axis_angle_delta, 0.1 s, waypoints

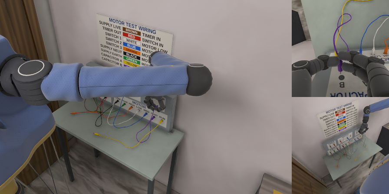R 654 -480 221, 9 -2 -100, 28 96 1, 0, tips 0 -13 159, 15 3 159, -15 14 161. Camera -416 -862 1178, 73 30 -61, 41 -91 3

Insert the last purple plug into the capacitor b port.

position: 0.8 -0.1 -0.5; rotation: -0.55 -0.73 0.40 0.5; thumb: 0.0 1.7 -1.1; index: 0.0 -1.2 -0.8; middle: 0.0 -1.6 -0.9
